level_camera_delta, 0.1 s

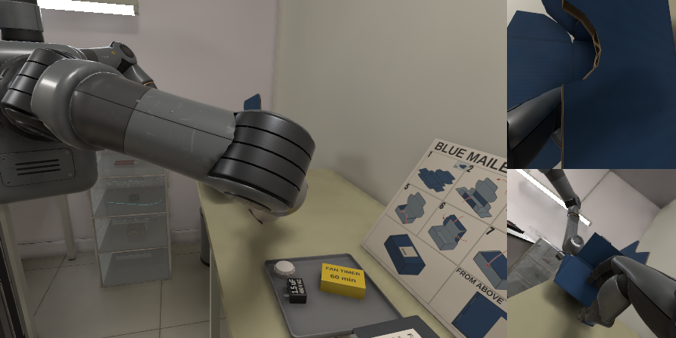R -7 315 812, -25 72 65, -26 -69 67, 48, tips 17 14 124, 26 79 125, 6 78 124, -13 40 66. L -22 360 1039, 42 76 50, -90 29 32, 0, tips 11 -35 107, 24 -48 109, 6 -45 64, -14 -43 57. Base. Camera 407, 1 32 95, 100 -4 0

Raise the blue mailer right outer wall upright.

R500508512482504494505t500499500i500501500m500508501r500500500 L500511493499502502500t510479488i499519484m500500500r500500500
